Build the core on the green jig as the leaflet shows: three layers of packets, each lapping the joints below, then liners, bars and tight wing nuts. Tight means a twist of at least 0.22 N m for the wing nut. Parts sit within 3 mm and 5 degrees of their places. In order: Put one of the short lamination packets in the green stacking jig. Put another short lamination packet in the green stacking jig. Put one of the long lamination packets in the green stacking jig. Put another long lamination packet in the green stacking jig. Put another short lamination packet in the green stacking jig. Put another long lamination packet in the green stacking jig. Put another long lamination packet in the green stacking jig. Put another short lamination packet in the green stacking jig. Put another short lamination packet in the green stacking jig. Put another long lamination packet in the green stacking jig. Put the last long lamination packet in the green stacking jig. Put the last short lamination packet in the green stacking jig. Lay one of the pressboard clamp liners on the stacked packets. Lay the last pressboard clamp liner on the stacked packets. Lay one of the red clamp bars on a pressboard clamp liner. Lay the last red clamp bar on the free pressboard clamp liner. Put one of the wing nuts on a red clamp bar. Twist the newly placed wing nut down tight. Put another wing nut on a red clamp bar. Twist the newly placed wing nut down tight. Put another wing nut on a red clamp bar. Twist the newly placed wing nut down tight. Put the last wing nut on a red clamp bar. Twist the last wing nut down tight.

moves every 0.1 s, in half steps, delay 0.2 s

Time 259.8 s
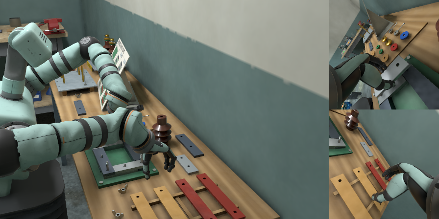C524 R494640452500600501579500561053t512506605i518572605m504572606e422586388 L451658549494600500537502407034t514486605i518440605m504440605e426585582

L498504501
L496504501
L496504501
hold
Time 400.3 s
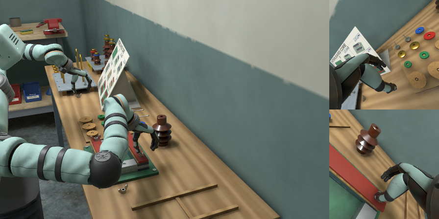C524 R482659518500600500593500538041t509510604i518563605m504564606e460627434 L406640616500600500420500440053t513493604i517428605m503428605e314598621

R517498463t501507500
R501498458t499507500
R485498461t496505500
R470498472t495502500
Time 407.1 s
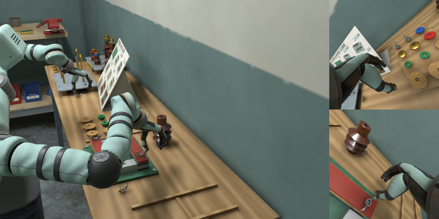C524 R488655514501600501593499537037t500513603i518563605m504564606e460625430 L406641616500600500420500440053t513493604i517428605m503428605e314598621

R499498504t518506504
Rt516505503
R496494495500496500500t510504501i500498500m500498500
R491488486500490500500t506507499i500495499m500497499
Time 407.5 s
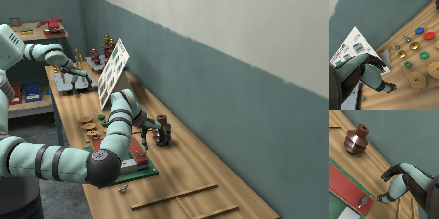C524 R488653514500600500593500538038t503512604i518563605m504564606e460624431 L406641616500600500420500440053t513493604i517428605m503428605e314598621

R487488481500480500500t502502500i500499500m500499500
R483492474500470500500
R480496471500464500500
R480498471500464500500
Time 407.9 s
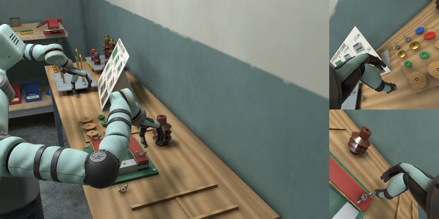C524 R487652512500600500589500545030t512518604i518560605m504562605e459623428 L406640616500600500420500440053t513493604i517428605m503428605e314598621

R480498471500464500500
R480496471501464502500
R482496470501464502500e483514466
R480498471500464500500e483514468
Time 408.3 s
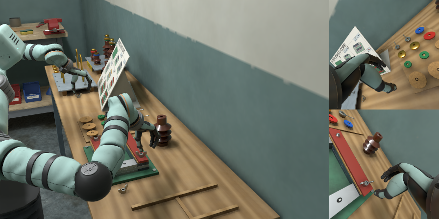C524 R483652506501600500573499568033t512517605i518562605m504562606e456625418 L406641616500600500420500440053t513493604i517428605m503428605e314598621

R480498471500464500500e484510470
R482498470498464501500
R480498471498464501500
R480498471501464502500
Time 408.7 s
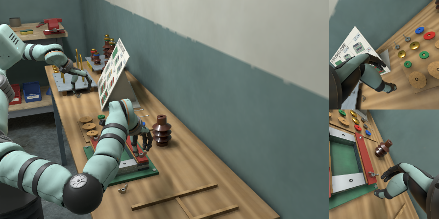C524 R479652500501600500552499586033t512517605i518562605m504562606e451627409 L406641616500600500420500440053t513493604i517428605m503428605e314598621

R480498471501464502500
R480500471500464500500
R480502471500464500500
R480502471498464501500
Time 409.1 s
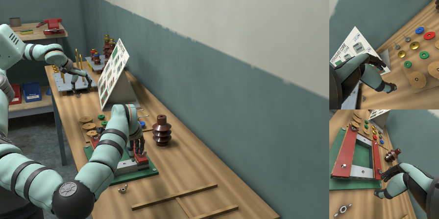C524 R474652493500600500526500597033t512517605i518562605m504562606e448628403 L406640616500600500420500440053t513493604i517428605m503428605e314598621

R480504471498464501500
R481508473500464500500
R481510475500464500500
R483514474498464501500
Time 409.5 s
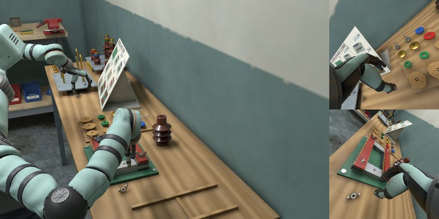C524 R470653487500600500498500600033t512517605i518562605m504562606e445629399 L406640616500600500420500440053t513493604i517428605m503428605e314598621

R484518478498464501500
R486522482499464503500
R489524487499468503500
R493522492500472500500
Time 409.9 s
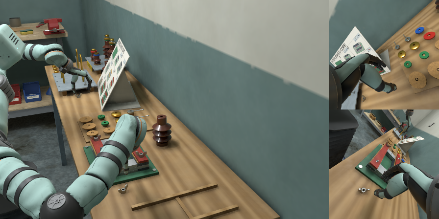C524 R467657482501600500470500595033t512517605i518562605m504562606e443631398 L406640616500600500420500440053t513493604i517428605m503428605e314598621

R496520495499478498500
R497520497500486500500
R497516499500494500500
hold
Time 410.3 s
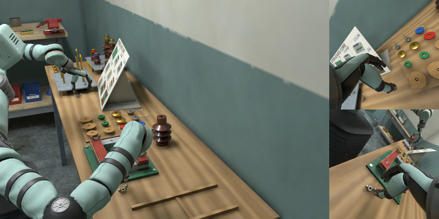C524 R465662480500600500450500587033t512517605i518562605m504562606e444635399 L406641616500600500420500440053t513493604i517428605m503428605e314598621

hold
hold
R494518496500504500500e494520500
R490538495500508500500
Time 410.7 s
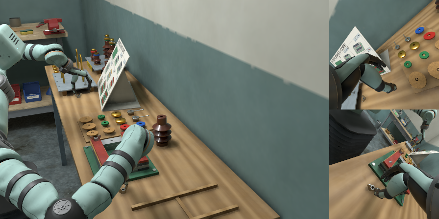C524 R465665480500600500448500585033t512517605i518562605m504562606e444636400 L406640616500600500420500440053t513493604i517428605m503428605e314598621

R492538496500508500500
R497530497
R497518499
R497510499
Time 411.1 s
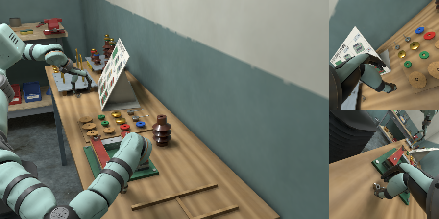C524 R464671479500600500452500588033t512517605i518562605m504562606e441641399 L406640616500600500420500440053t513493604i517428605m503428605e314598621

R497504499
hold
hold
Rt500503500i500497500m500497500
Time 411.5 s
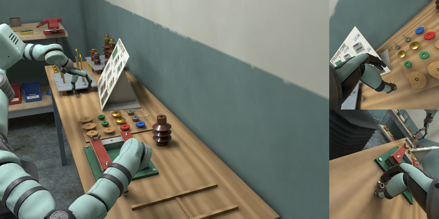C524 R464675479500600500452500588033t512517605i518562605m504562606e441642398 L406641616500600500420500440053t513493604i517428605m503428605e314598621

Rt500505500i500495500m500494500
Rt500505500i500495500
Rt500505500i500495500m500494500
Rt500505500i500495500m500494500
Rt500505500i500495500m500494500
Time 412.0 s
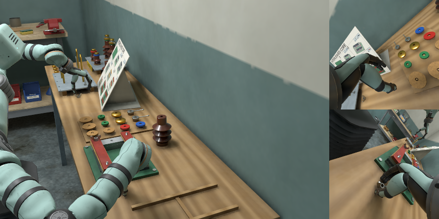C524 R464675479500600500452500588025t512520605i518558605m504558606e441642398 L406640616500600500420500440053t513493604i517428605m503428605e314598621

Rt500505500i500494500m500494500
Rt500505500i500494500m500494500
Rt500501500i500494500m500499500
Ri500494500m500500499
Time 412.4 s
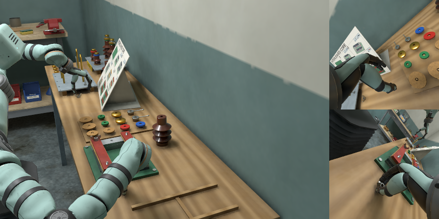C524 R464675479500600500452500588014t513525605i518552606m504551606e441642398 L406640616500600500420500440053t513493604i517428605m503428605e314598621

Ri500494500
Rt500506499i500498499m500497499
Rt501509498i500497498m500495499
Rm500496499
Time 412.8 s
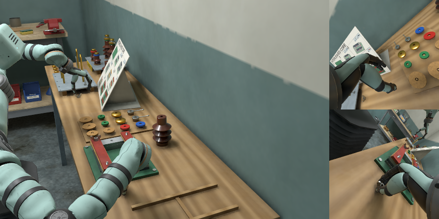C524 R464675479500600500452500588011t513525605i518547606m504551606e441642398 L406641616500600500420500440053t513493604i517428605m503428605e314598621

Rt501507498m500497499
Rt500506498
hold
hold
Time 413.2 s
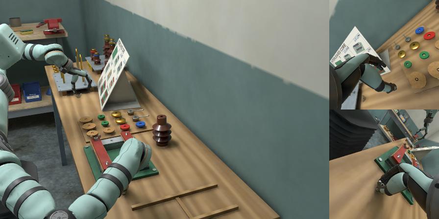C524 R464675479500600500452500588009t513527605i518547605m504550606e441642398 L406641616500600500420500440053t513493604i517428605m503428605e314598621

R500476500
R498454501
R495434504499504498500
R489420512500508500500
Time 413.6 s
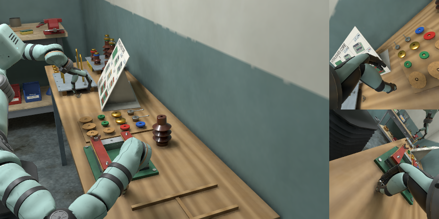C524 R464673479500600500452500588009t513527605i518546605m503550606e441641398 L406641616500600500420500440053t513493604i517428605m503428605e314598621

R479420526500508500500
R471434541500506500500
R461458555500506500500
R453478564503508501500t499507498m500496498
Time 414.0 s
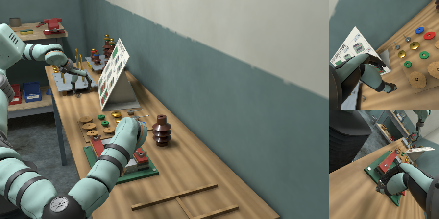C524 R462658482500600499456501590009t513527605i518546605m503550606e444632399 L406640616500600500420500440053t513493604i517428605m503428605e314598621

R457490560503506501500i499497499
R464496550502504499500
R473502534502504499500
R485506518
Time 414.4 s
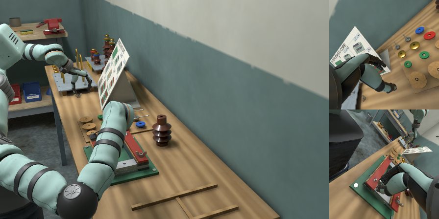C524 R453652495500600499460501592009t513527605i518546605m503550606e450631408 L406641616500600500420500440053t513493604i517428605m503428605e314598621

R494504506
hold
R497498499
hold
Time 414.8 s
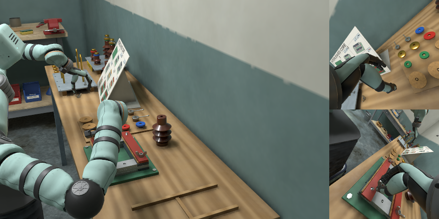C524 R449653500500600500462500593009t513527605i518546605m503550606e452632412 L406641616500600500420500440053t513493604i517428605m503428605e314598621

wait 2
R497508490506500500500
R495520485510500499500e482534476
R494520487508500499500
R496514495
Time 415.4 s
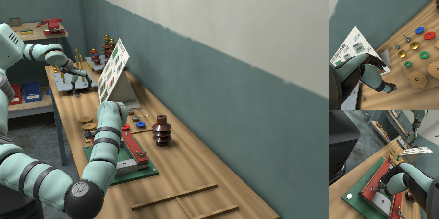C524 R449654500500600502462499593009t513527605i518546605m503550606e451633410 L406641616500600500420500440053t513493604i517428605m503428605e314598621

R497508499
R498506501
R500504500
R499504498
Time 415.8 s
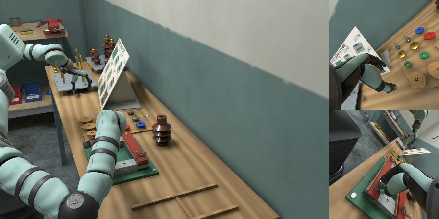C524 R449658499500600505462495592009t513527605i518546605m503550606e449638408 L406640616500600500420500440053t513493604i517428605m503428605e314598621

R497504499
R497502499
hold
hold
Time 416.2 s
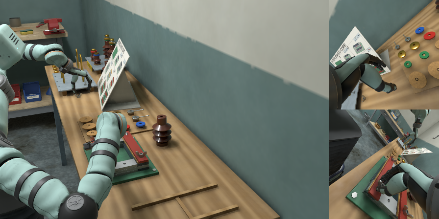C524 R449660499500600505462495592008t513527604i517546605m503550606e448639408 L406641616500600500420500440053t513493604i517428605m503428605e314598621

Rt500503499i500499499m500497499
Rt501500500i500501500m500499500
Rt500499500m500501500
Rt500498500i500502500m500502500
Rt500498500i500502500m500503500
R499498498t500497500i500503500m500503500
R499498498t500492500i500511500m500508499
Rt500493500i500511500
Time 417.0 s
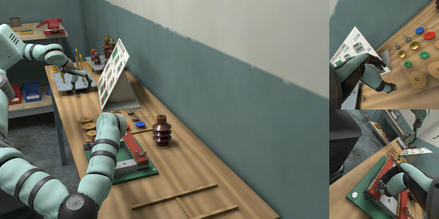C524 R449660499500600505462495592013t513525605i518549605m503553606e448639408 L406641616500600500420500440053t513493604i517428605m503428605e314598621

Rt500495500
hold
Ri500502500m501501500
hold
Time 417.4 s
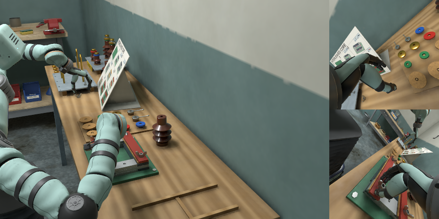C524 R449660499500600505462495592029t513518605i518559605m503560605e448639408 L406641616500600500420500440053t513493604i517428605m503428605e314598621

R497496503497500499500t500497500i500504500m500503500
R493492511492500501500i500503500
R485490513490500501500
R477490512
R471492516
